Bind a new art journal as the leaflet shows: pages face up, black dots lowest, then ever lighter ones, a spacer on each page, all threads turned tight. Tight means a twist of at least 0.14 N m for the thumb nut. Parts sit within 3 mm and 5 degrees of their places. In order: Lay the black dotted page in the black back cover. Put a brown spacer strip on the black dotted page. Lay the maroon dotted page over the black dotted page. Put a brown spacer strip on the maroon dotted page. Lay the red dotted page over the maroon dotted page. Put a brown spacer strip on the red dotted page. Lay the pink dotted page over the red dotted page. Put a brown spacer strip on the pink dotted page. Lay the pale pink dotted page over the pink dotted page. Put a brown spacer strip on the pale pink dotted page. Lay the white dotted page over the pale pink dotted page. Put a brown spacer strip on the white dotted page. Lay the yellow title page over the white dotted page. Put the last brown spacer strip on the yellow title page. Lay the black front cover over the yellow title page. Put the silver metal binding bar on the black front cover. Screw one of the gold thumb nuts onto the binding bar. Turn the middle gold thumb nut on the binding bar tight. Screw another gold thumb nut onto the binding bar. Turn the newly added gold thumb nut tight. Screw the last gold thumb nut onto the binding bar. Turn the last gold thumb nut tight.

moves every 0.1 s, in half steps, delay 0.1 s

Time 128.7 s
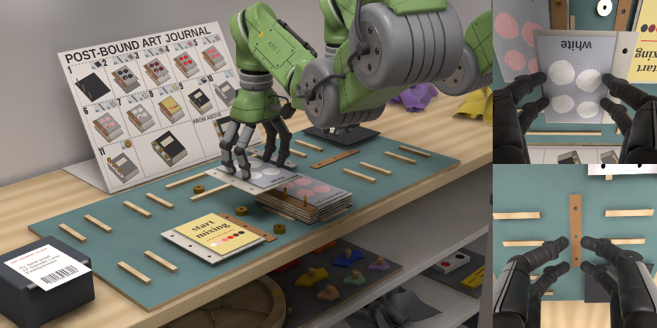C523 R546637628500600500433500574014t519486646i518515646m482515646r482485646e594588569 L505634572498600500425499433067t518540647i518457647m482458647r482543647e531578499

R500498497500500500500 L626514531
L598514524
L564510515
L530504508
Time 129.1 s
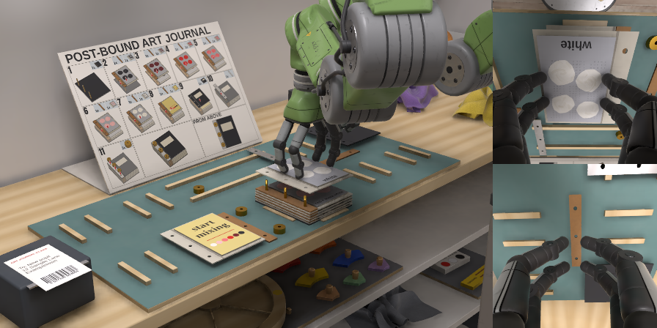C523 R546637628500600500433500574014t519486646i518515646m482515646r482485646e594588569 L527637577499600500426499433067t518540647i518457647m482458647r482543647e536577501

L511500502
hold
hold
hold
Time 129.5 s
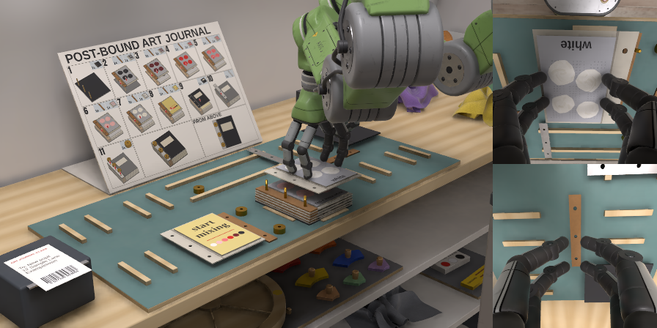C523 R546637628500600500433500574014t519486646i518515646m482515646r482485646e594588569 L530637578499600500425500433067t518540647i518457647m482458647r482543647e537577501

hold
R498498499
L500498497
hold
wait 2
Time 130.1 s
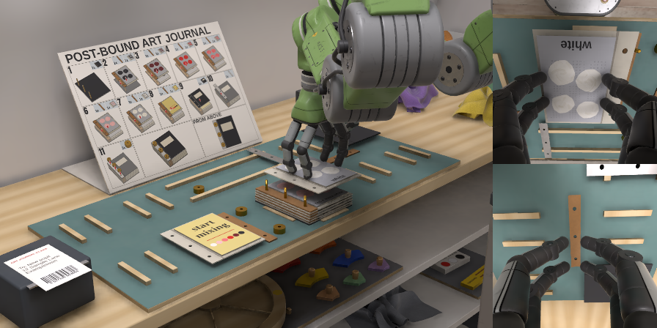C523 R545637628500600500433500574014t519486646i518515646m482515646r482485646e593588569 L529637578500600500425500433067t518540647i518457647m482458647r482543647e537577501

Rt500497500i500503500m500503500r500497500 L492500491
L483500483
Ri500502500 L480500480
L483500483
L488502490
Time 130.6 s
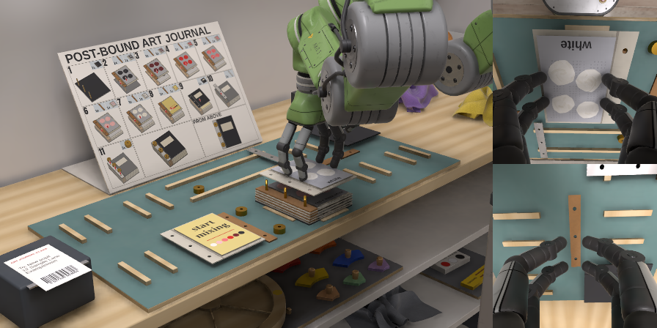C523 R545637628500600500433500574019t519483646i518517646m482517646r482483646e594588569 L527638576500600500425500433067t518540647i518457647m482458647r482543647e536578499

L494502495
L500504497
hold
L501506498
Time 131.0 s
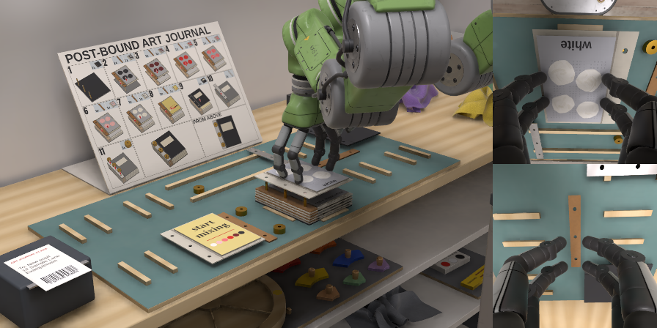C523 R545637628500600500433500574019t519483647i518517646m482517646r482482646e594588569 L525638575500600500425500433067t518540647i518457647m482458647r482543647e536578498

L500508497
L500512497
L501510498
L501510498
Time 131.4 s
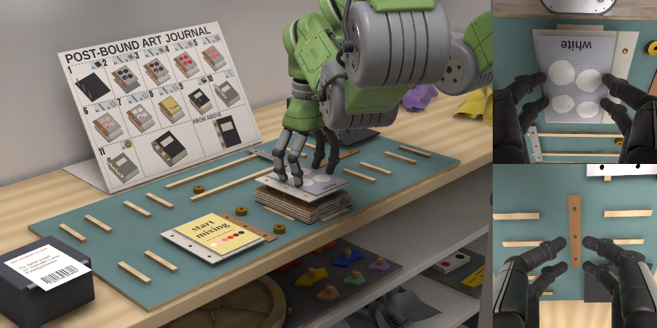C523 R545637628500600500433500574019t519483647i518517646m482517646r482482646e594588569 L525640574500600500425500433067t518540647i518457647m482458647r482543647e536579498

L501508498500500500500
hold
hold
hold
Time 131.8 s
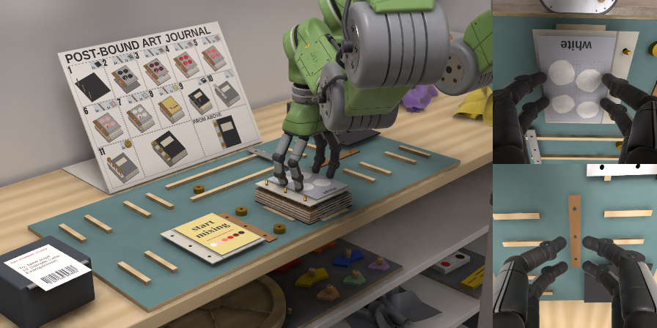C523 R545637628500600500433500574019t519483647i518517646m482517646r482482646e594588569 L525642574500600500425500433067t518540647i518457647m482458647r482543647e536579498

L500504497
L500510497
L501510498
L501506498
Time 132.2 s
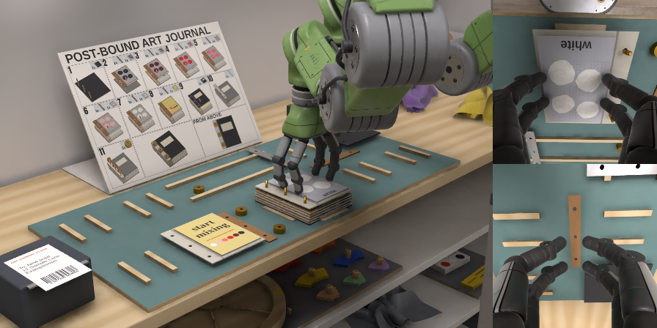C523 R545637628500600500433500574019t519483647i518517646m482517646r482482646e594588569 L525644574500600500425500433067t518540647i518457647m482458647r482543647e536579498

hold
hold
hold
R500500497500488500500 Lt500485498i500524496m500524496r500475496
R500500497500472500500 L501496498t500493499i500513498m500513498r500486498
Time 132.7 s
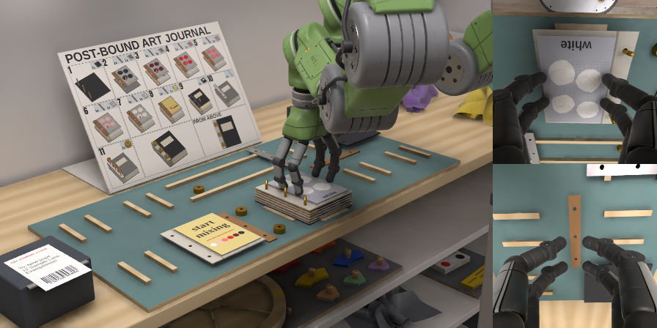C523 R545637628500600500433500574019t519483647i518517646m482517646r482482646e594588569 L525644574500600500425500433067t518540647i518457647m482458647r482543647e536580498

R500498497500446500500 Lt500502500i500501500m500501500r500498500
R501498498502424501500 L501494498t500506500i500497500m500496500r500503500
R501498498502412501500 L500490497t500506500i500496500r500503500
R501498498500410500500 L500486497m500496500
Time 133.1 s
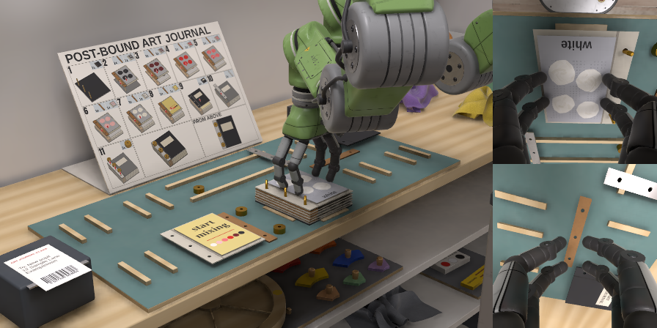C523 R545637628500600500411500546019t519483647i518517646m482517646r482482646e594588569 L525644574500600500425500433068t518542647i518457647m482457647r482543647e536580498

R500498497500410500500 L500478500
R500498497500410500500 L498472499
R501500498500410500500 L489472488
R501500498500410500500 L475474476
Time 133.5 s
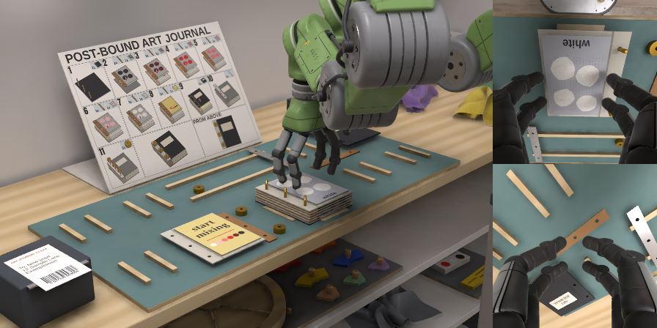C523 R545637628500600500401500484019t519483647i518517646m482517646r482482646e594586569 L525640574500600500425500433076t518546647i518454647m482454647r482546647e536578498

R500498497501410498500 L451476453
R500496497501410498500 L427476435
R500498497500410500500 L416480423
R500498497500408500500 L415486422
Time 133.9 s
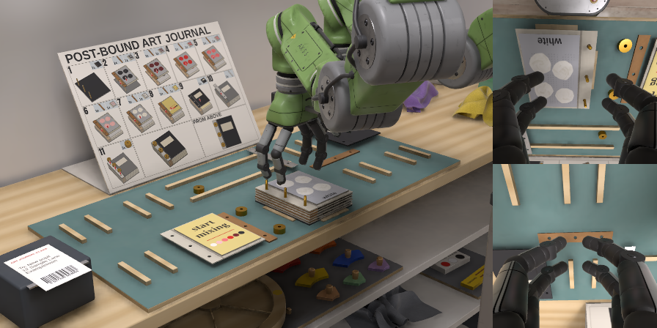C523 R545637627500600500431500428019t519483647i518517646m482517646r482482646e594585569 L516634566500600500425500433076t518546647i518454647m482454647r482546647e536577491

R501500498500410500500 L415496422
R500498500500410500500 L413504423
R501500498500410500500 L415512424e503514484
R501500498500408500500e501486498 L418518427e502522491
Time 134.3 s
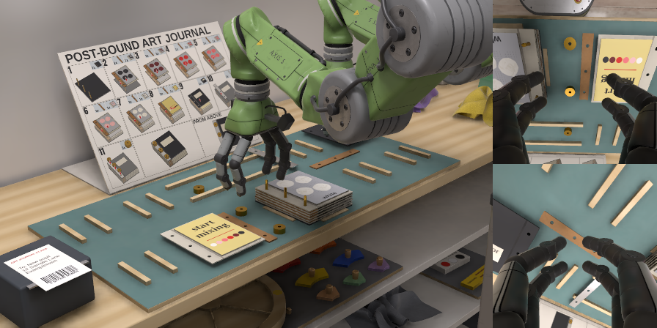C523 R545637627500600500489500401019t519483646i518517646m482517646r482482646e594583569 L498633550501600501425501433076t518546647i518454647m482454647r482546647e537578484

R501498498502410501500 L436516443e500518497
R501496498500414500500e503492497 L460512463e498506499
R501500498500434500500 L482508482
R500498500500458500500 L495502493
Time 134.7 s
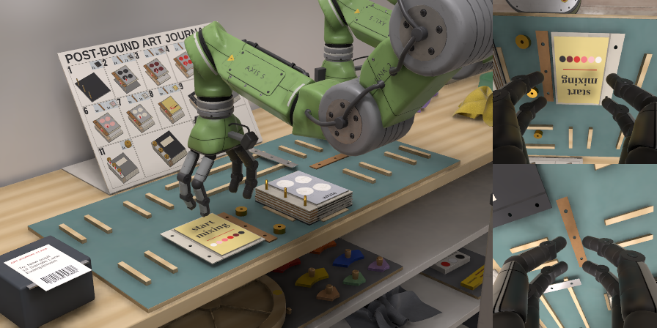C523 R545637627500600500551500414019t519483646i518517646m482517646r482482646e594581568 L485636539501600500425501433076t518546647i518454647m482454647r482546647e537580483

R501498498500480500500
R501498498
hold
hold
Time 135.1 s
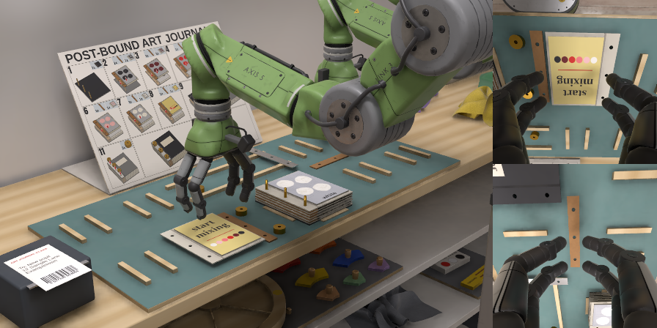C523 R545637627500600500567500425019t519483647i518517646m482517646r482482646e594581568 L484637538500600500425500433076t518546647i518454647m482454647r482546647e537580483

R501498498500512500500
R501498498500528500500
R501498498502554501500
R501500498502576501500
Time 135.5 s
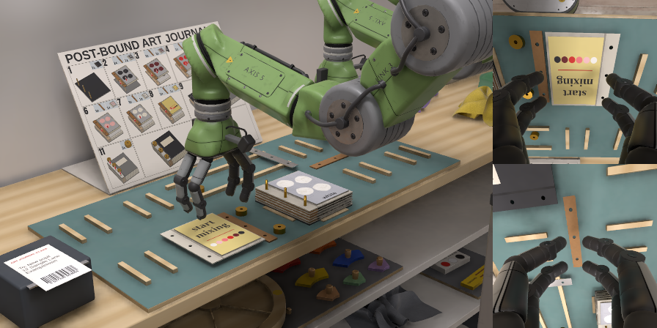C523 R545637627500600500556500417019t519483647i518517646m482517646r482482646e594581568 L484637538500600500425500433076t518546647i518454647m482454647r482546647e537580483

R501500498500588500500
R502498501500590500500
R500498500500590500500
R501500498500590500500
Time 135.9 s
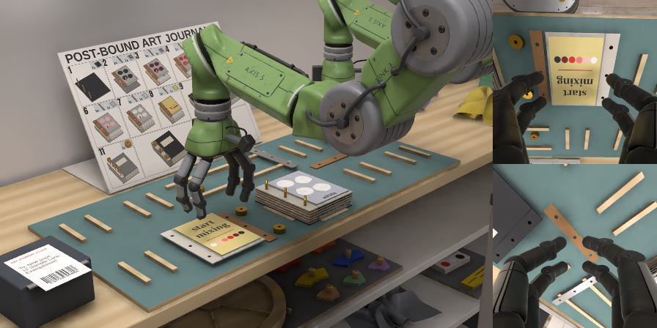C523 R545637628500600500497500400019t519483647i518517646m482517646r482482646e594583568 L484637538500600500425500433076t518546647i518454647m482454647r482546647e537580483

R501500498500590500500
R501498498500590500500
R501498498500590500500
R501500498500590500500
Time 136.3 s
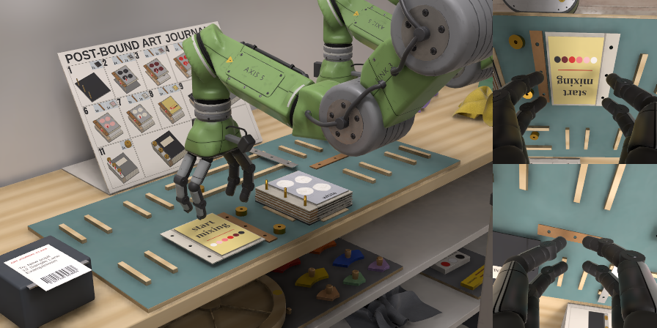C523 R545637628500600500438500422019t519483646i518517646m482517646r482482646e594585569 L484637538500600500425500433076t518546647i518454647m482454647r482546647e537580483

R501500498500592500500
R500498500502592501500
R501498498500590500500
R501498498500590500500
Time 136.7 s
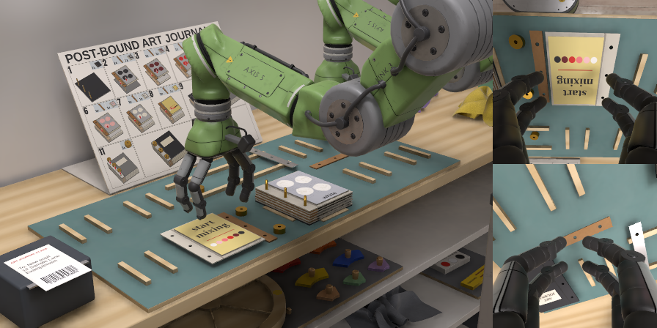C523 R545637628500600500403500476019t519483647i518517646m482517646r482482646e594587569 L484637538500600500425500433076t518546647i518454647m482454647r482546647e537580483

R503498500500590500500
R503500500500590500500
R501498498502590501500
R501498498502586501500
